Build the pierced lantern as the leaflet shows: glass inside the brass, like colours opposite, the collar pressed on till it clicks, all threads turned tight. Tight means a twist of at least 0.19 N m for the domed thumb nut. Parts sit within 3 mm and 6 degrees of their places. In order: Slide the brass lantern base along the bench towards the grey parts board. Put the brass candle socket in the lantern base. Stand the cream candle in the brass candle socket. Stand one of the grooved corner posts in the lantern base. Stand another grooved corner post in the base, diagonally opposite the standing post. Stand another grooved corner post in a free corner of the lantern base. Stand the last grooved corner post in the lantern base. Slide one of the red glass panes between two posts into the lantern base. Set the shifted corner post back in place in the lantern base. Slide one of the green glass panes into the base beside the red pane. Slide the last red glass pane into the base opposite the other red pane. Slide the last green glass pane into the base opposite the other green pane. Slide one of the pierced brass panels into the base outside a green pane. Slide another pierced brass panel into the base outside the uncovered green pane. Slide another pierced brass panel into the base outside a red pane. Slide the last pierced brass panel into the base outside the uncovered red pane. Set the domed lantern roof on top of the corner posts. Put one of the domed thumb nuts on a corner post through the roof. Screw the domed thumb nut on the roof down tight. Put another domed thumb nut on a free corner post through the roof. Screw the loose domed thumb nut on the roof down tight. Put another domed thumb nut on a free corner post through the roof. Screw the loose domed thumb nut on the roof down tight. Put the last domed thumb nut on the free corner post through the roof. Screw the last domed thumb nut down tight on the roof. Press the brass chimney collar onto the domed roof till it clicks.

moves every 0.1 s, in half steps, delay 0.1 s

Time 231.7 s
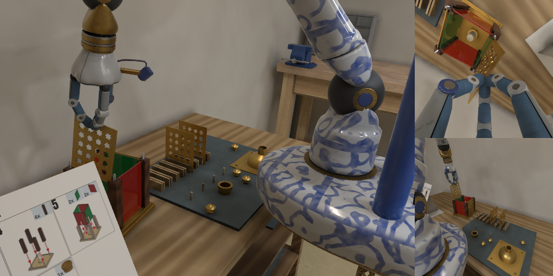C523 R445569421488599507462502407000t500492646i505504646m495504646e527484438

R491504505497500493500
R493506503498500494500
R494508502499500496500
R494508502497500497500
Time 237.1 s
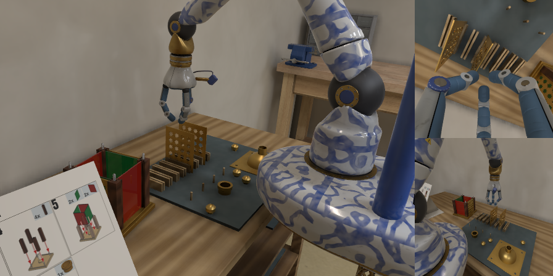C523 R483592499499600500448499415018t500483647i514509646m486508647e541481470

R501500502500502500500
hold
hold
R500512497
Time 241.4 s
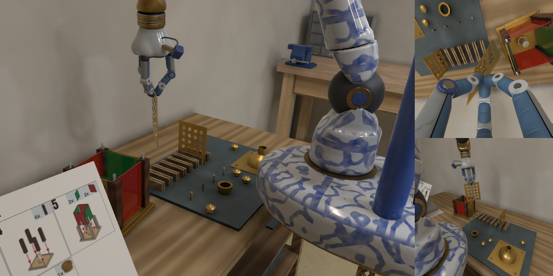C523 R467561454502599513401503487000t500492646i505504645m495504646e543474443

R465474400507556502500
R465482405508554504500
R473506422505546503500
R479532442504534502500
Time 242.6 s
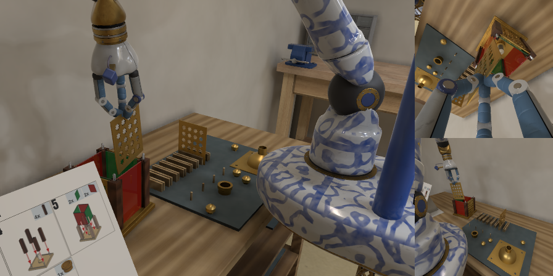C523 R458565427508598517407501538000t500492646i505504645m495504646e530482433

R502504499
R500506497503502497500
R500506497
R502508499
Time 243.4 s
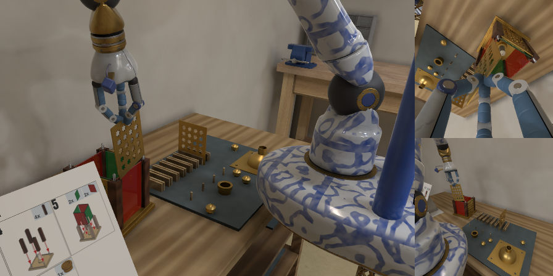C523 R459569426509598519408501538000t500492646i505504645m495504646e529483432

R501504502494500502500
R501502502493500503500
R501500502493500503500
R503500503493500503500
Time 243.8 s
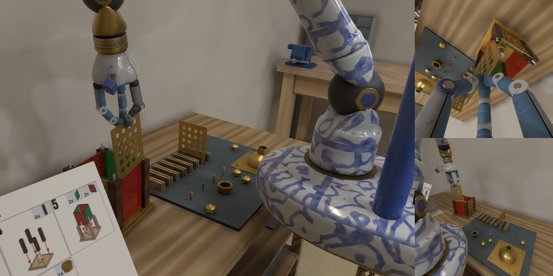C523 R459570427507599515408501539000t500492646i505504645m495504646e530482434

R503502507494500502500
R505504509493500503500
R505504509493500503500
R505504509494500502500
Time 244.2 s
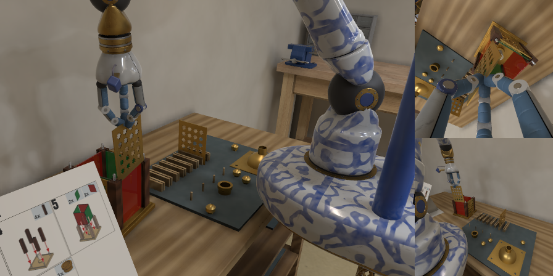C523 R459571428505599509408501539000t500492646i505504645m495504646e532481436

R503506507496500501500
R502510506496500501500
R502508506496500501500
R501504504
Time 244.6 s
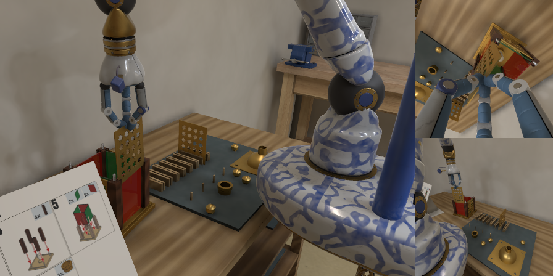C523 R460573429504600506408501539000t500492646i505504645m495504646e532480438

hold
hold
hold
R504504505497500503500
R505514509493500503500
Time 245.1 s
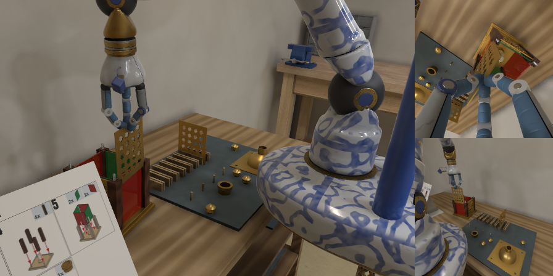C523 R460573430504600506408501538000t500492646i505504645m495504646e532480438

R506526511493500503500
R505540509494500502500
R503558503496500501500
R501572502
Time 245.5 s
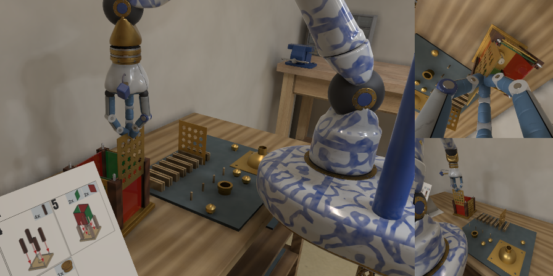C523 R461579431502600501408501538000t500492646i505504645m495504646e532480440

R500572500
R500564500
R500548500
R500530500
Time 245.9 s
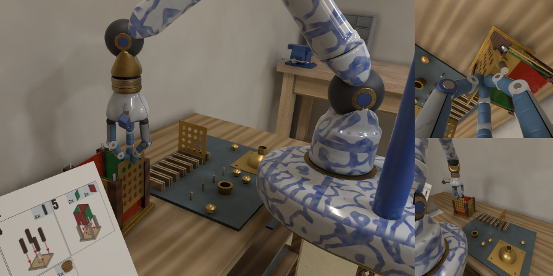C523 R461595431502600500408502539000t500492646i505504645m495504646e525486440

R500514500
hold
hold
Rt500517490i480488485m520488485
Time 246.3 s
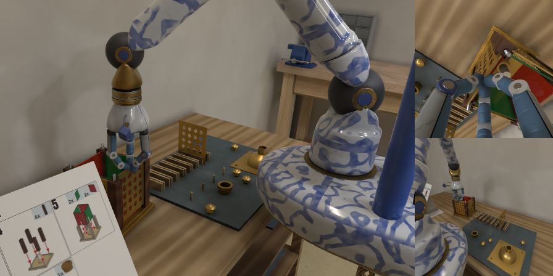C523 R460598431502600500408502539000t500492646i505504645m495504646e524487440

Rt500506497i493496496m507495496
Rt500499500i501500500m499500500
R501500502t500499500i501500500m499501500
Rt500499499i501501499m499501499
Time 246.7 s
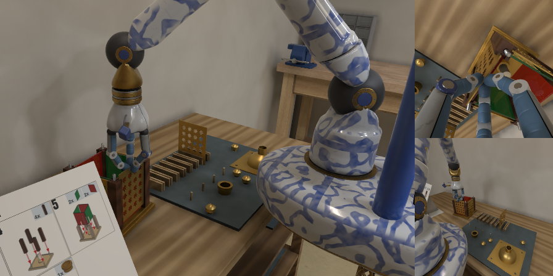C523 R460598431502600500408501539002t500490647i507505646m494505646e524487440

Rt500499499i501501499m498501499
Rt500494500i505503500m494503500
Ri506503501m493503501
Rt500496500
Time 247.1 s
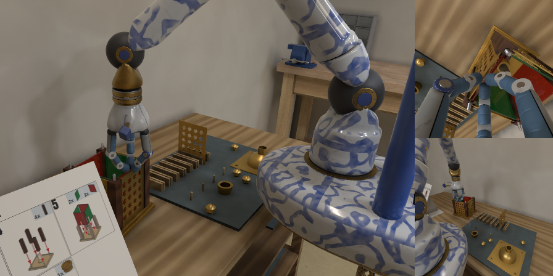C523 R461598431502600500408501539009t500486646i510507645m490507646e524487440

Rt500498500i504501501m496501501
R500496500i503501501m497501501
R500480500i503501501
R503462503500502500500
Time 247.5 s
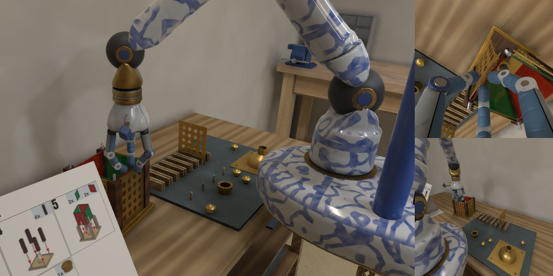C523 R461597431502600500408502539017t500483646i514508646m485508647e525486440

R509446521500512500500i500500501
R518444545500526500500i499500500
R529464574500544500500i499500500
R538490595500556500500
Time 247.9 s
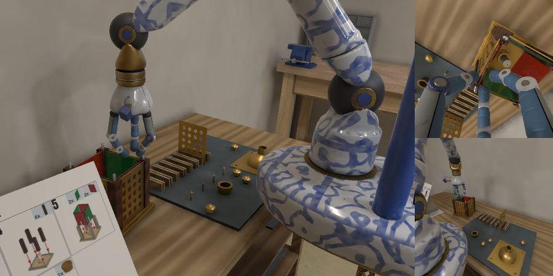C523 R463587438501600500414501551018t500483646i515509647m485509647e532480443

R542504603500560500500
R542506603501562502500
R542506603503562500500
R542506603502560499500
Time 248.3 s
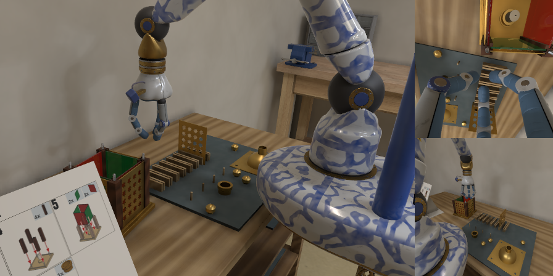C523 R472587460500600499445501583018t500483646i515509647m485509647e537478448

R543506604502560499500
R543506604502562499500
R542506603501562502500
R540506604501560502500
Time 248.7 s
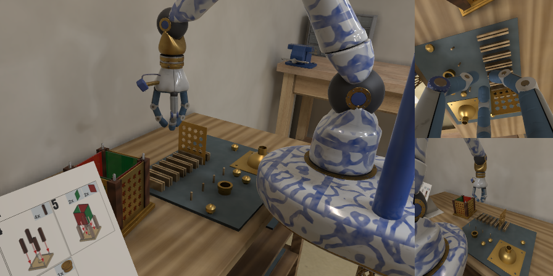C523 R481589482501600499487501599018t500483646i515509647m485509647e539478454

R540506604503560500500
R540506601502560499500
R538506592502556499500
R534504580503548500500
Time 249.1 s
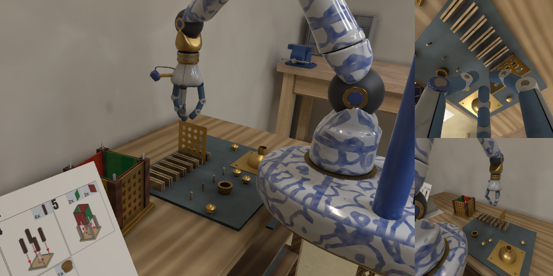C523 R489590504500600499531501595018t500483646i515509647m485509647e537480461

R525508560503534500500
R515510537501522502500
R505508516
R501502504
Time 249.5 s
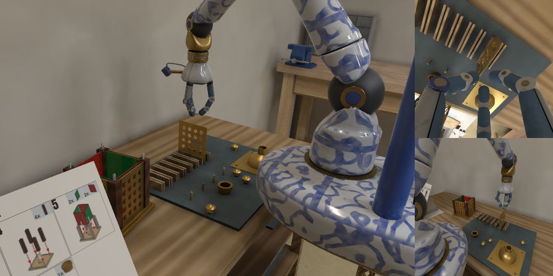C523 R493592515500600500553500585018t500483646i515509647m485509647e536482465

R500498500502500499500
hold
hold
R497512500
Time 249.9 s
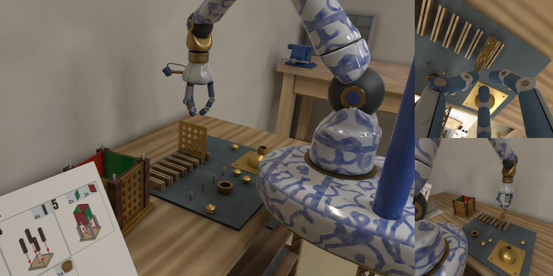C523 R493592516500600501553499585018t500483646i515509647m485509647e536482464

R494526502498500501500
R493536503
R494540502
R497534500
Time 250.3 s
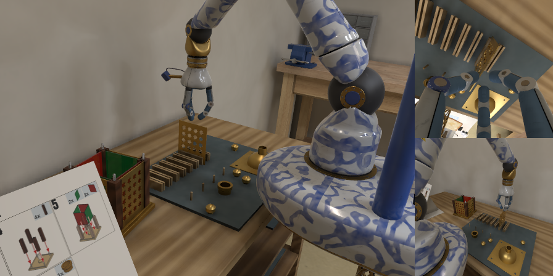C523 R492598516500600500553500585018t500483646i515509647m485509647e532486467

R500524500
R502512499
hold
R500500500
